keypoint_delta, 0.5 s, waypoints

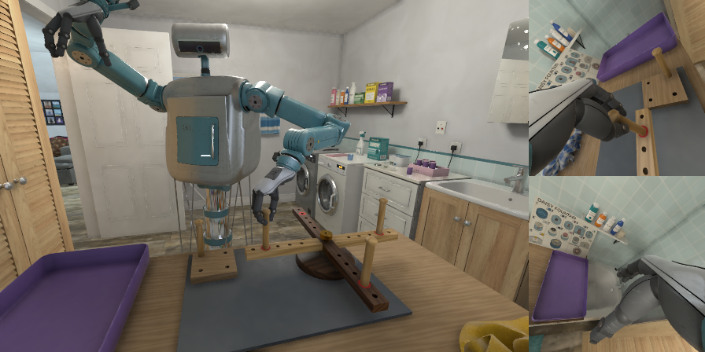R -449 -139 643, 0 100 0, -35 0 -94, 96, tips 15 -12 123, 21 106 124, 4 106 125. L 6 263 574, -1 100 -2, 72 2 69, 11, tips 15 -34 125, 24 -59 126, 6 -59 126. Base. Camera 431, 0 25 97, 100 0 0

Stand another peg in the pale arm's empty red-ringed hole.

R500500500 L500497500509500509491499491t500509500i500492500m500491500 B500500500
